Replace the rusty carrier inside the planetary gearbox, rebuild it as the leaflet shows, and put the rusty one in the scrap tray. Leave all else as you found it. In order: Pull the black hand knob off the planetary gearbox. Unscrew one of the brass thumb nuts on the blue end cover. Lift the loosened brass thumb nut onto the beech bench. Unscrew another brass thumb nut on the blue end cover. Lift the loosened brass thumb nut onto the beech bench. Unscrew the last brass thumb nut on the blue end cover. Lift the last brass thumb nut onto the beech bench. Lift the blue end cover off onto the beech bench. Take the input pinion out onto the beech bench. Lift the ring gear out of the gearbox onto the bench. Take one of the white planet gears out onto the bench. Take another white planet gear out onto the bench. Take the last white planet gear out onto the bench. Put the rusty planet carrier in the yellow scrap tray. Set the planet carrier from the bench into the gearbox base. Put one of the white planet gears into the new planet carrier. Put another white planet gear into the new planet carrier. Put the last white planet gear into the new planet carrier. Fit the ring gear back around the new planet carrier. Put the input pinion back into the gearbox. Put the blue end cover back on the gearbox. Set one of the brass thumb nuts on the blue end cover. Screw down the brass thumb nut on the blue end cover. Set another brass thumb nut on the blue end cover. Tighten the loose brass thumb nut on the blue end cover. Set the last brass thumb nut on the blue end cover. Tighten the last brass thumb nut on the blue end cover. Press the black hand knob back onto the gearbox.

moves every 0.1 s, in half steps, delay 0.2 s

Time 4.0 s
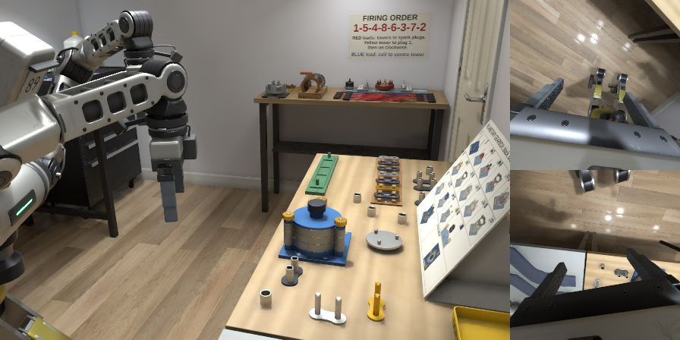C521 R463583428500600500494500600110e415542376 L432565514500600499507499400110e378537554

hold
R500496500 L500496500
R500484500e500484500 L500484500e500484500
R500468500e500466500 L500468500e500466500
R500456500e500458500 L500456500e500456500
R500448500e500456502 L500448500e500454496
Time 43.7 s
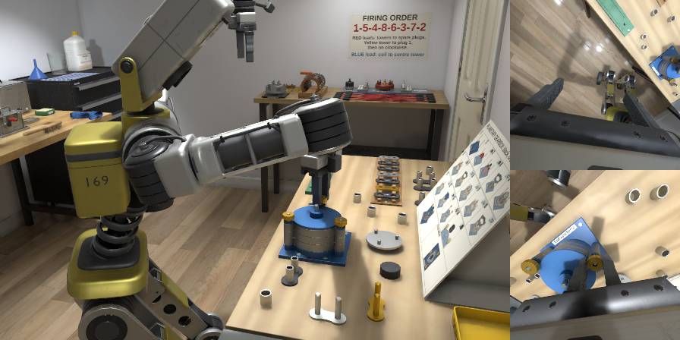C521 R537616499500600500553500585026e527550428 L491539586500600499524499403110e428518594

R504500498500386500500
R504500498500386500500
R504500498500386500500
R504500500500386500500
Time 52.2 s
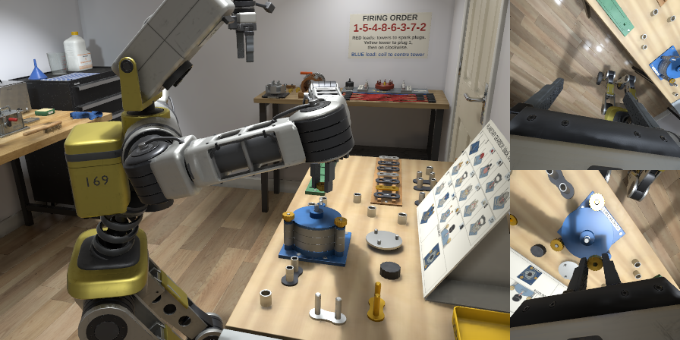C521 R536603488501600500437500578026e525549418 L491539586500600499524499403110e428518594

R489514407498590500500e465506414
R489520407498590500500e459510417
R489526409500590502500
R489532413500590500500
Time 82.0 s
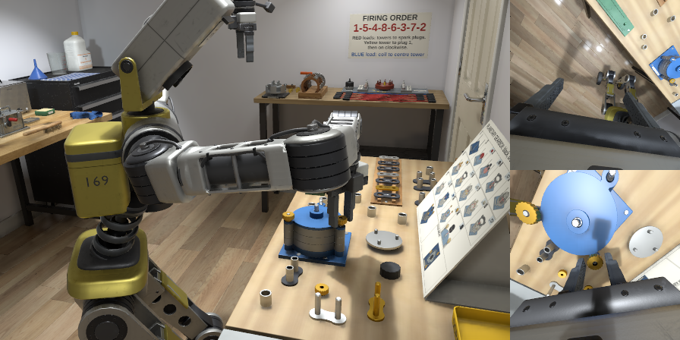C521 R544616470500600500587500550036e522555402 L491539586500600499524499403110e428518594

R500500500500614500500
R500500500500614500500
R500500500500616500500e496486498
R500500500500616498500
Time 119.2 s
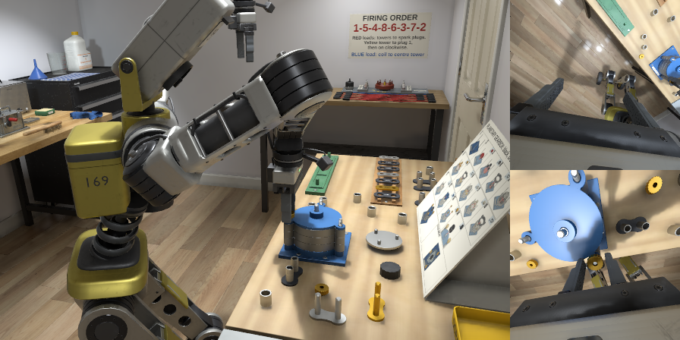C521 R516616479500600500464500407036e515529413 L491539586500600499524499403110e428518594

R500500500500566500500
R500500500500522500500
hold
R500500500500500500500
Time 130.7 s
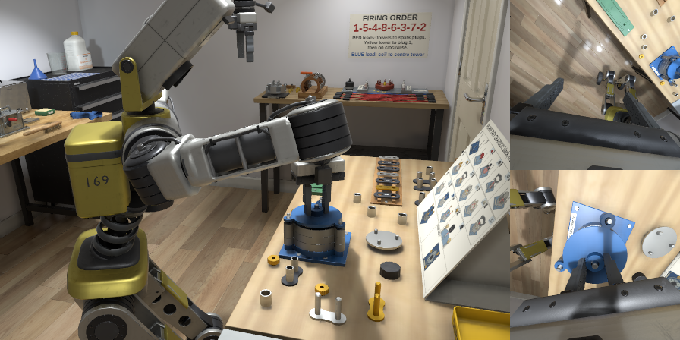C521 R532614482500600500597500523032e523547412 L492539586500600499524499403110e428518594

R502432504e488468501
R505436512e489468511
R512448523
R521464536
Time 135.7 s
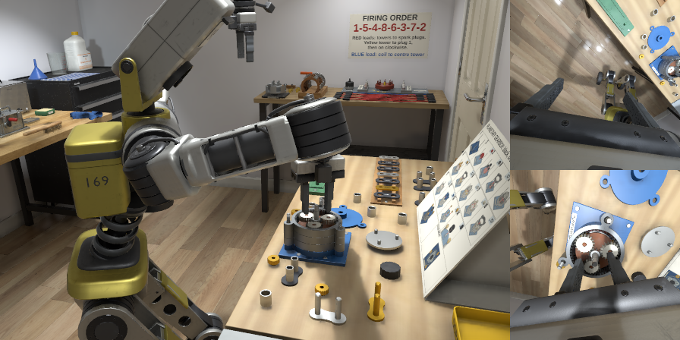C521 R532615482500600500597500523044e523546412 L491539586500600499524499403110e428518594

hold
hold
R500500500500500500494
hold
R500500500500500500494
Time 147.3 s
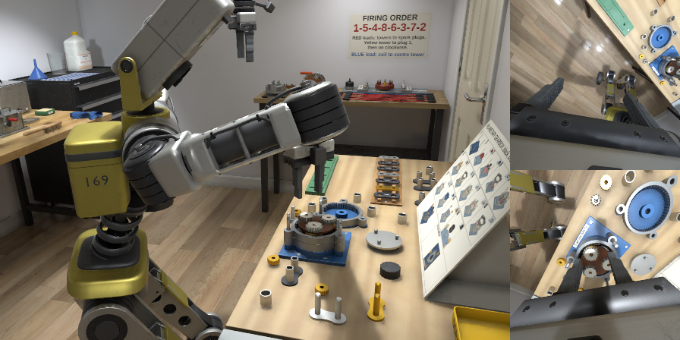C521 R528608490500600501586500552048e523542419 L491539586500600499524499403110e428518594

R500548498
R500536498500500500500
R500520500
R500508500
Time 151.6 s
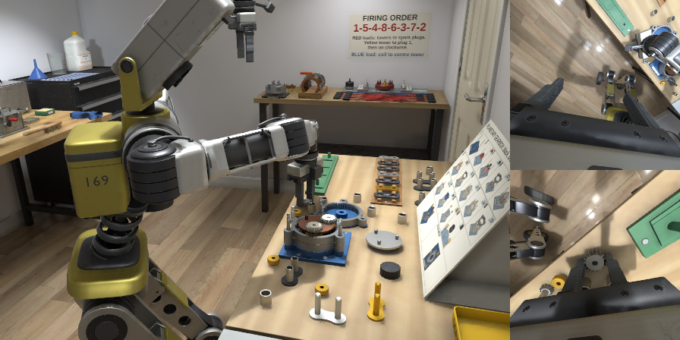C521 R533638545500600500567500574040e515569476 L491539586500600499524499403110e428518594

R500498500
R500484500
R500466498500502500500
R501448492500508500500
R501434486500514500500e509454483
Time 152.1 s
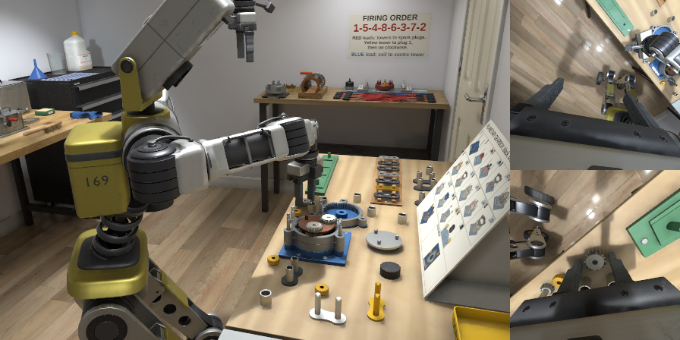C521 R533637545500600500567500574048e515568476 L491539586500600499524499403110e428518594

R500428470500522500500e515444467
R498428452500530500500e522440444
R499436432500534500500
R497446416498534500500
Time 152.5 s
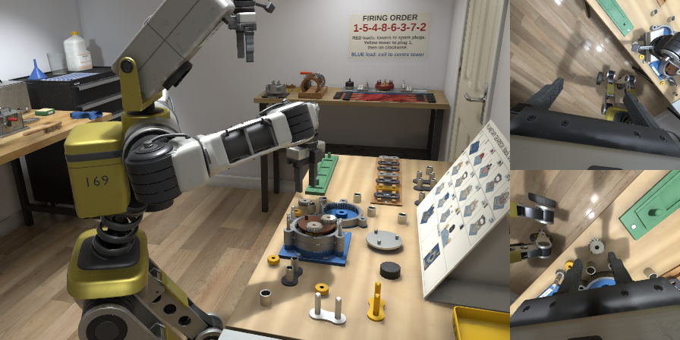C521 R533623541500600500575500567048e518558471 L491539586500600499524499403110e428518594

R497460404498534502500
R496474398500534502500
R496486394500534502500
R498492392498536500500
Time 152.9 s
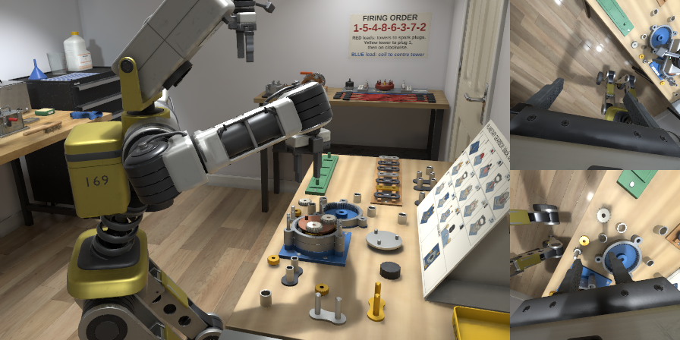C521 R532611524501600500589499545048e523547452 L491539586500600499524499403110e428518594

R498498392498536500500e494480400
R498504394498534502500e488484401
R498508398498534502500
R497510408500534500500
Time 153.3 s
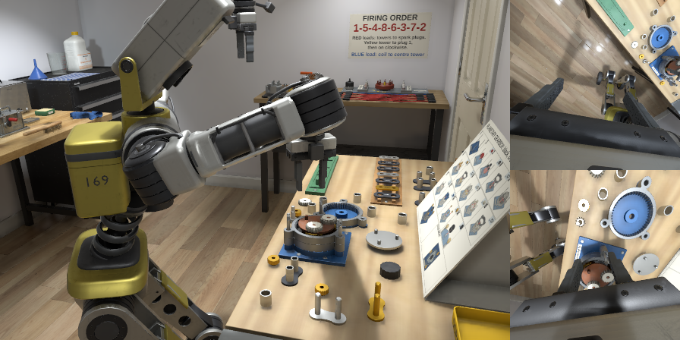C521 R531609500501600500598499520048e524541429 L491539586500600499524499403110e428518594

R498518426500528500500
R498526444498522500500
R499538466498512500500
R501544486498504502500
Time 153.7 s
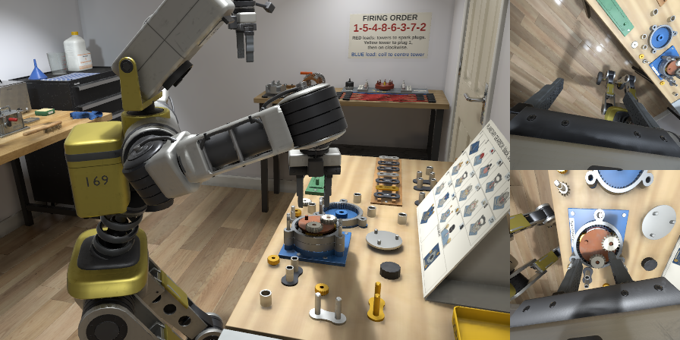C521 R531611480500600501600500495048e520541410 L491539586500600499524499403110e428518594

R500540496500502502500
R500528500
R500514498
hold
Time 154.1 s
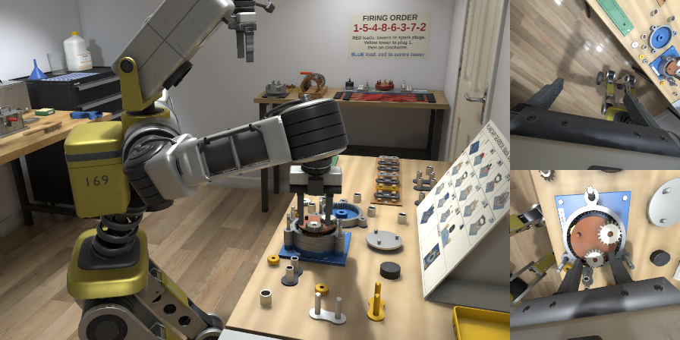C521 R530620475500600500599501489048e521545406 L492539586500600499524499403110e428518594

hold
hold
R500500502500500500494
hold
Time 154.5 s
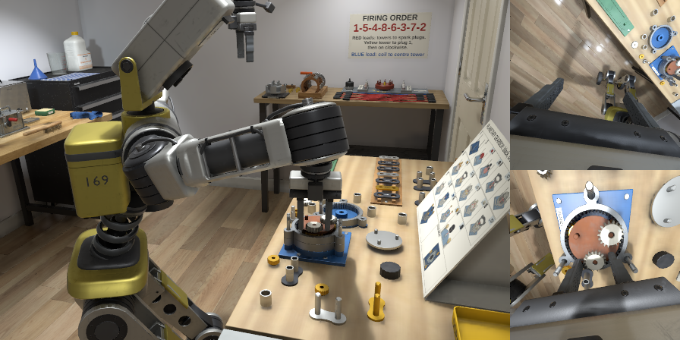C521 R530621475500600500599500489048e521546406 L491539586500600499524499403110e428518594

R500500500500500500494
hold
R500500500500500500494
hold
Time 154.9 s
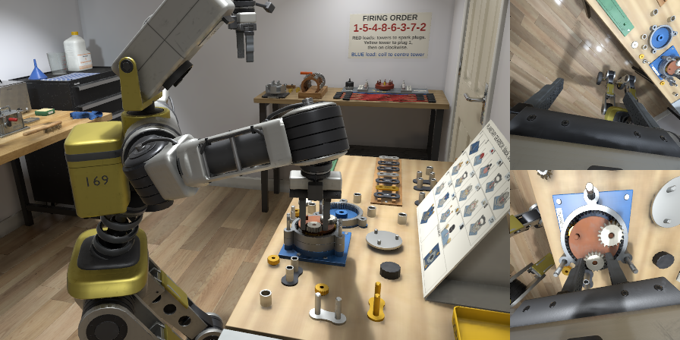C521 R530621475500600500599500489038e521546407 L491539586500600499524499403110e428518594

R500494500
R500486500
R500474498
R500462498500498500500e490478497
R495458488500490500500
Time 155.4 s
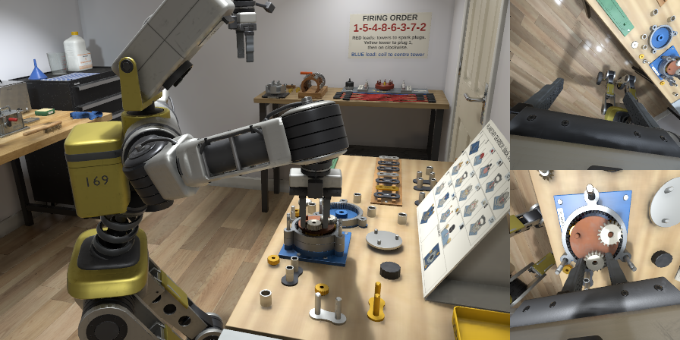C521 R530619475500600500599500489038e521546406 L491539586500600499524499403110e428518594

R490466473498476500500
R484478453498462500500
R477490434500450500500
R472502418500444500500
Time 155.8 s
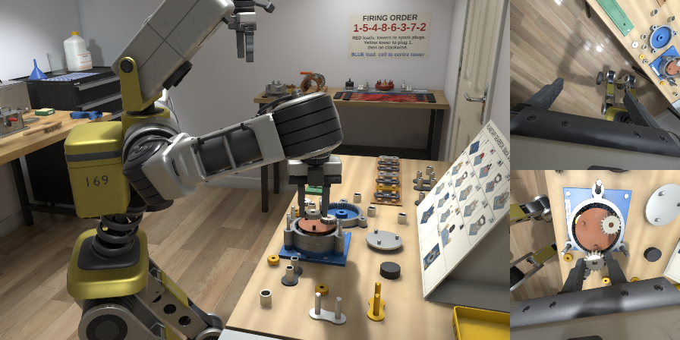C521 R529611471500600500600500502038e518542403 L491539586500600499524499403110e428518594

R467512406500442500500
R464524402500442500500
R466534404498442500500
R469542414498442500500
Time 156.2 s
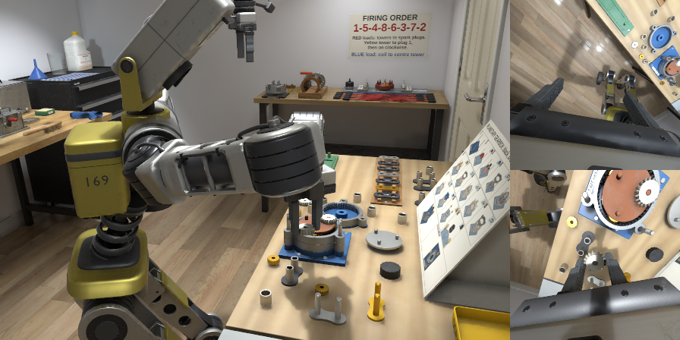C521 R522613452500600501590499543038e508548384 L491539586500600499524499403110e428518594

R474550430498442500500
R482558447498446500500
R487562463498450500500
R492560479500460500500
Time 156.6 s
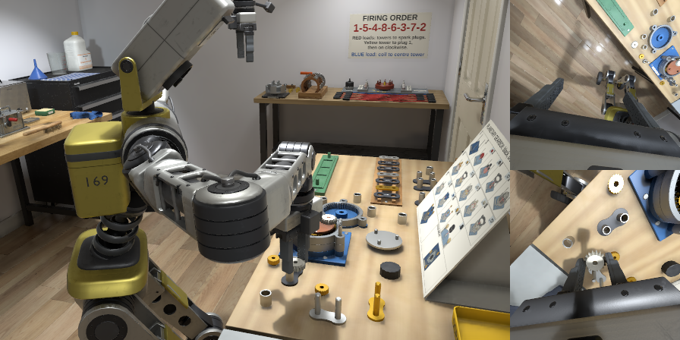C521 R516623435500600500563500577038e492561368 L491539586500600499524499403110e428518594

R497554490500478500500
R500542496500490500500
R500528498
R500514500
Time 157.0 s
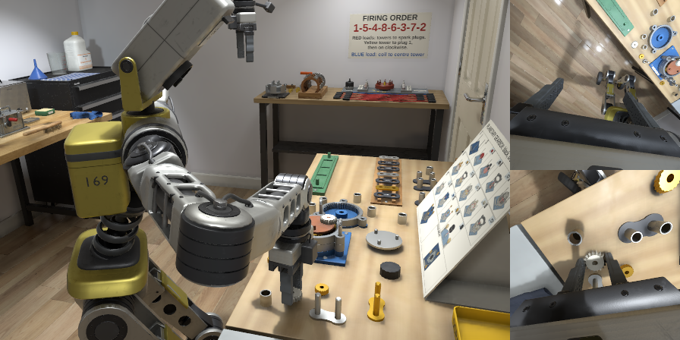C521 R515635430500600500543500590038e487567365 L491539586500600499524499403110e428518594

hold
hold
R500502500500502500510
hold
R500502500500500500500
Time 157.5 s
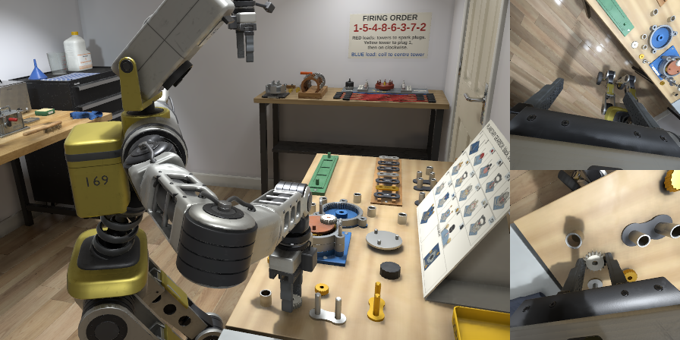C521 R514638430500600500542500591038e488567365 L491539586500600499524499403110e428518594

hold
R502490502
R502474502
R502454504500506500500
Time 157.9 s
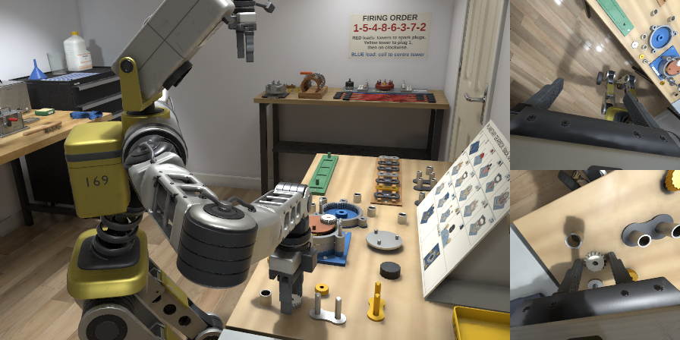C521 R514638430500600500542500591048e488567365 L491539586500600499524499403110e428518594

R503438510500514500500
R510430521500522500500
R519426537500530500500
R526432554500536500500e560448543
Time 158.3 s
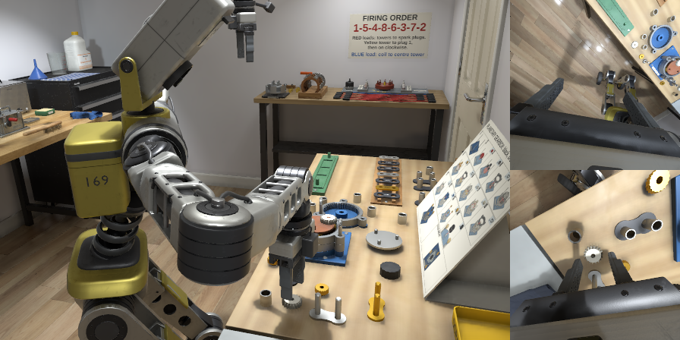C521 R515629431500600500547500588048e487566365 L491539586500600499524499403110e428518594

R534444572500536502500
R539456583500536502500
R541470591500536500500
R544482595500538498500
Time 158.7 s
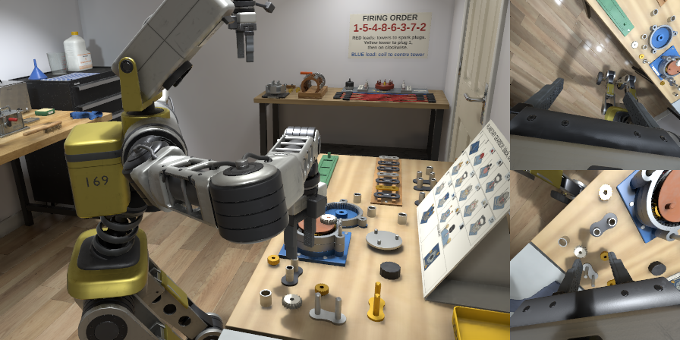C521 R521614443500600500567500574048e500556374 L491539586500600500524500403110e428518594

R546490599502538500500e560468596
R546498597502536500500e549474594
R543504591502536498500
R538512577500534498500
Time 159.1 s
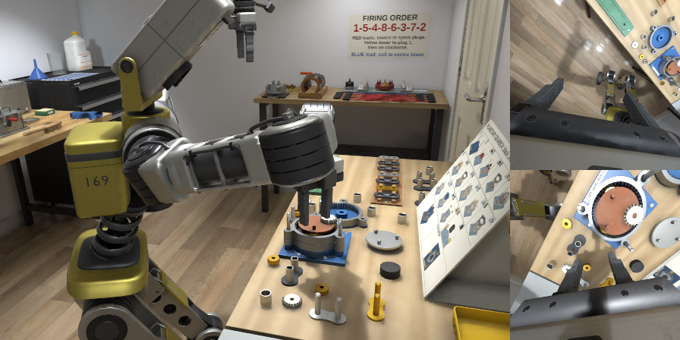C521 R530609464500600499585501552048e515547394 L491539586500600500524500403110e428518594

R531520560500528500500
R521532540502520500500
R510544521502512498500
R505544508
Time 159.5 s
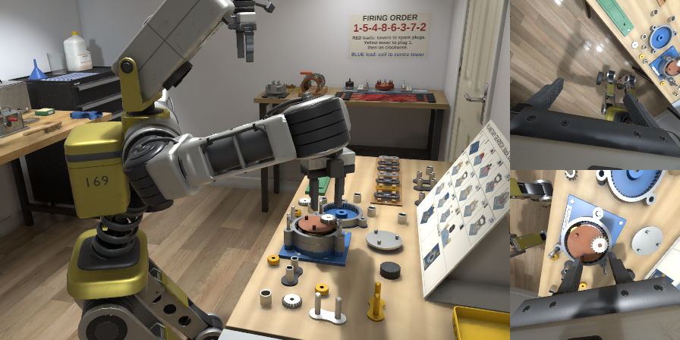C521 R538611481499600499596501529048e523545412 L491539586500600499524499403110e428518594

R502536502
R502524500500500500500
hold
hold
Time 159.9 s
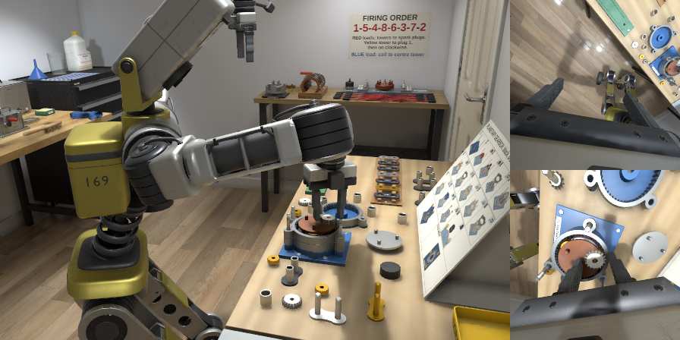C521 R540619484500600500597500524048e525549416 L491539586500600499524499403110e428518594

hold
hold
R500500500500500500494
hold
R500500500500500500494
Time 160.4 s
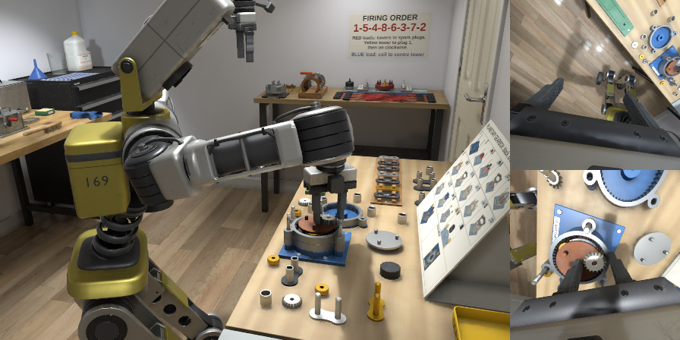C521 R540622484500600500597500524048e525550416 L491539586500600499524499403110e428518594

hold
R500500500500500500494
hold
R500498500
R498490498
R498478498
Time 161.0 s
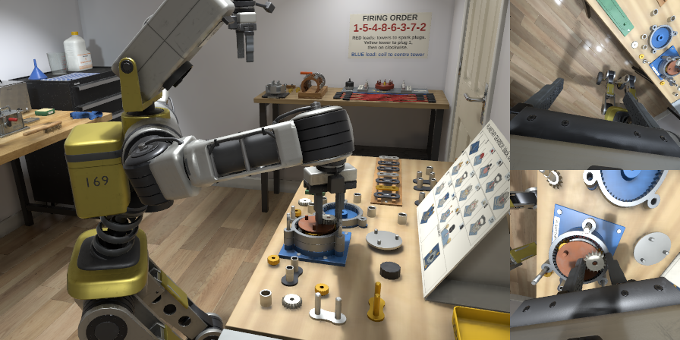C521 R540622484500600500597500524038e525550416 L491539586500600499524499403110e428518594

R500464500
R500454498e492476497
R501450488e487472487
R504450476
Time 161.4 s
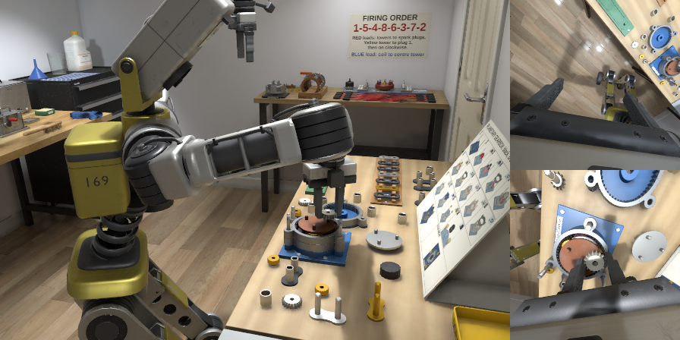C521 R540618484500600500597500524038e524548415 L491539586500600499524499403110e428518594

R509462459
R512480443
R512504427
R515520413
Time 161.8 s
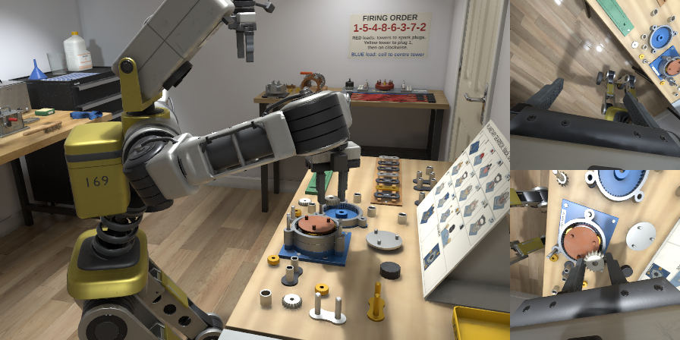C521 R541607479500600500597500524038e521543410 L491539586500600499524499403110e428518594

R517536410
R516550417e473528440
R513562435
R509568455
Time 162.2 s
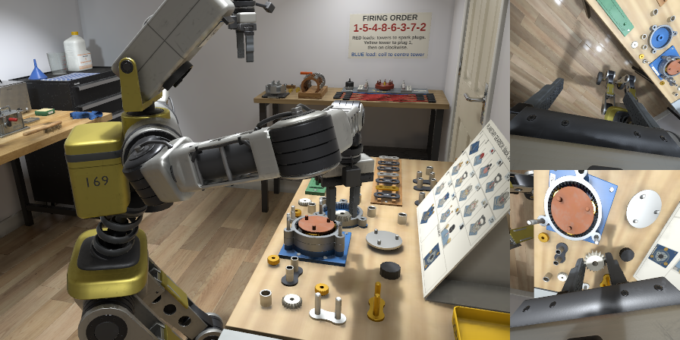C521 R544610461500600500597500524038e516548395 L491539586500600499524499403110e428518594

R504574476
R501576492
R500566498
R502550500
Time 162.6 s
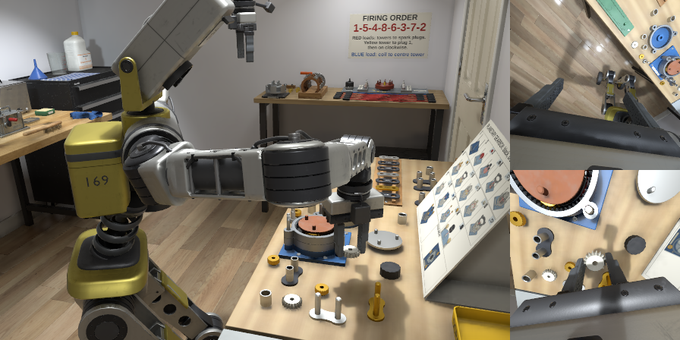C521 R546625450500600500597500524038e513555388 L491539586500600499524499403110e428518594

R500534502
R500520502
R500508500
hold
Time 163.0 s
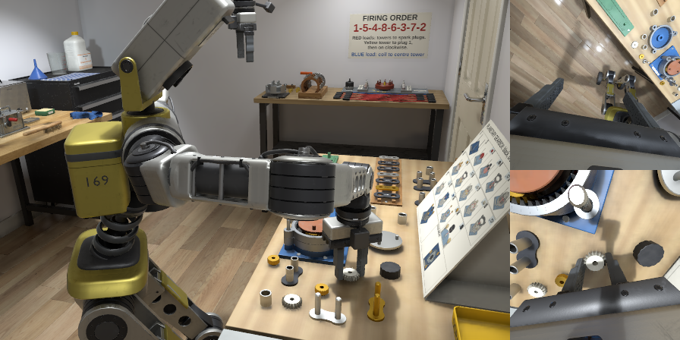C521 R546636450500600500597500524038e515560389 L491539586500600499524499403110e428518594

hold
R500502500500500500540
R500502500500500500540e500492502
R500500500500500500540
R500498500500500500518
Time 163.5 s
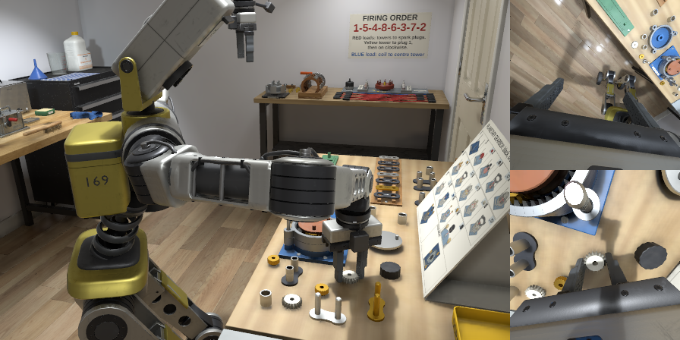C521 R546638450500600500597500524046e515560389 L491539586500600499524499403110e428518594

hold
hold
R500492502
R500476502
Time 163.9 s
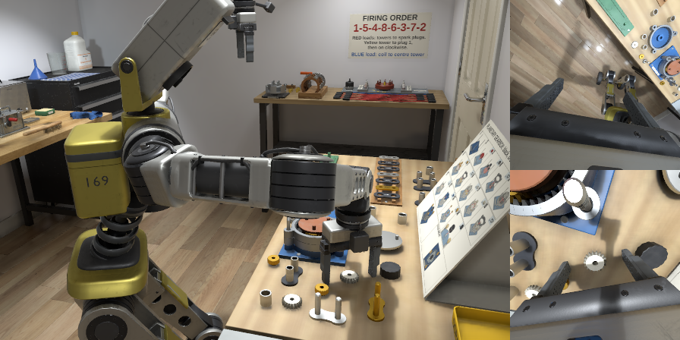C521 R546638450500600500597500524095e515559389 L491539586500600499524499403110e428518594

R500460500500496500500
R500446500500488500500
R497442508500482500500
R492444523500478500500
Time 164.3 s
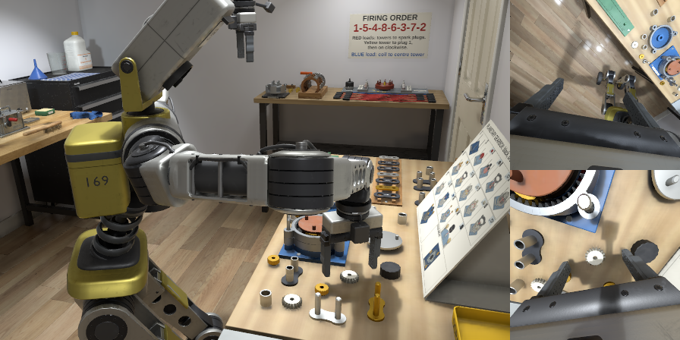C521 R546632450500600500597500526095e514558389 L491539586500600499524499403110e428518594

R483450541500476500500
R475456560500474500500
R470460575500474500500e524470552
R464466583500474500500e525466562
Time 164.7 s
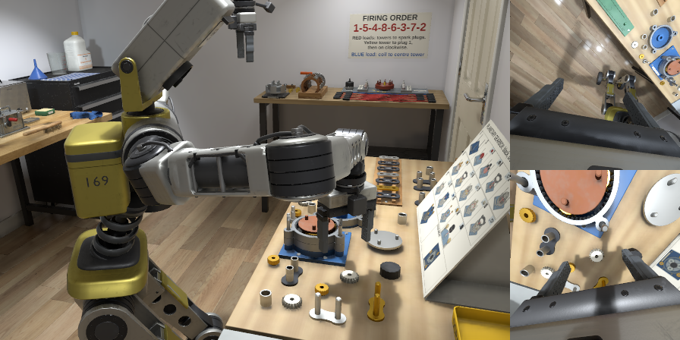C521 R543620457500600500591500542095e515553390 L491539586500600499524499403110e428518594

R466474581500474500500
R470484573500474502500
R476498558500478502500
R483512541502482500500
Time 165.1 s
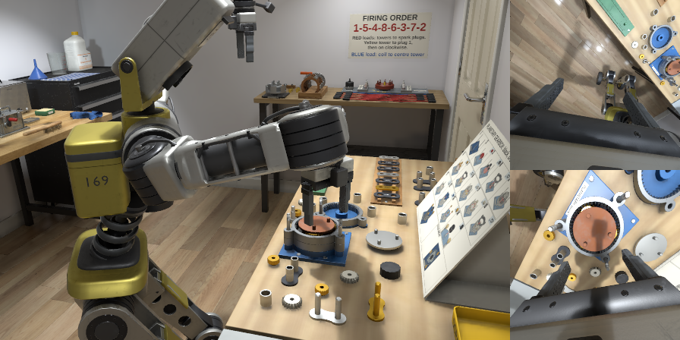C521 R536613474500600500580500560095e520547403 L491539586500600499524499403110e428518594

R490526525502488500500
R495540510500494500500
R498544502
R500534500
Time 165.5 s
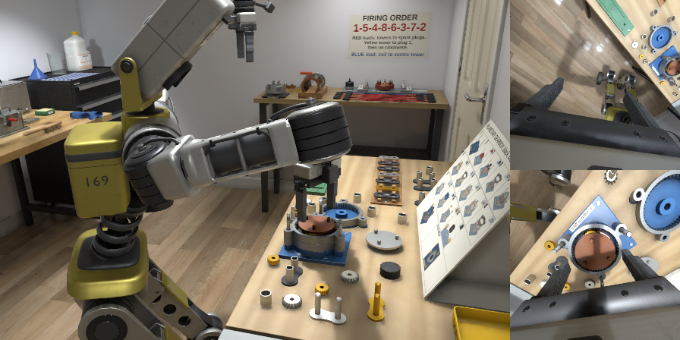C521 R533615482500600500573500569095e523547412 L491539586500600499524499403110e428518594

R500520500
hold
R500502500
hold
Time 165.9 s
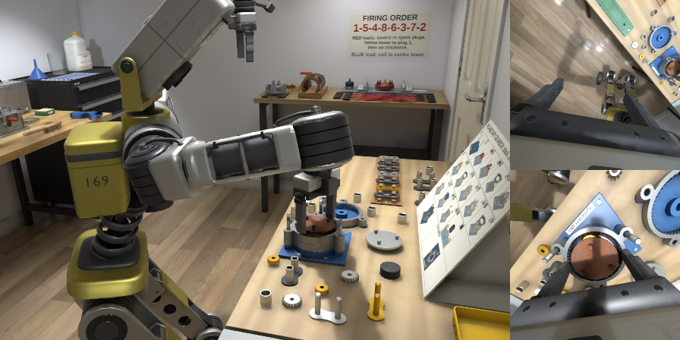C521 R533623483500600500572500569095e525551413 L491539586500600499524499403110e428518594

hold
R500500500500500500460
R500500500500500500460
R500500500500500500460
R500500500500500500490
R500496500500500500490
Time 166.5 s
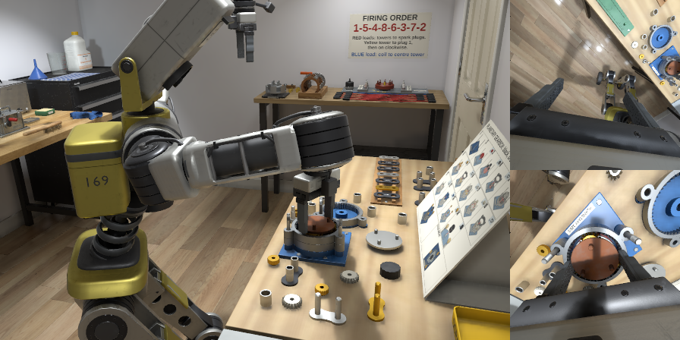C521 R533623483500600500572500569083e525551413 L491539586500600499524499403110e428518594

R500486500500500500490
R500472500
R500460500
R502448496
R505440488e485468483
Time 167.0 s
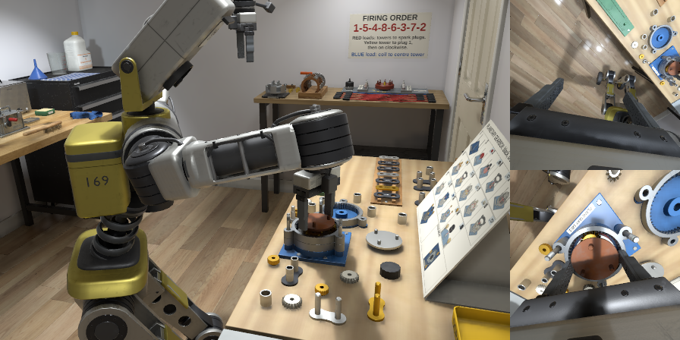C521 R533620482500600500572500569083e524550413 L492539586500600499524499403110e428518594

R510444473500502500500
R515456459500504498500
R522472444500504498500
R529488430500504500500
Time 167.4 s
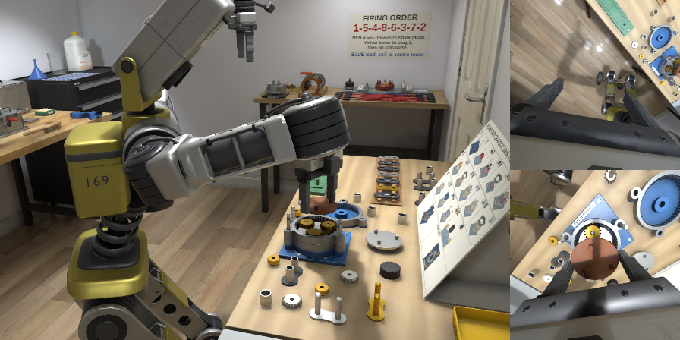C521 R534609479500600500573500569083e521545409 L491539586500600499524499403110e428518594

R536502419500506500500
R543510412498506498500
R549514412498506496500e470518444
R553514414500506498500e472518454
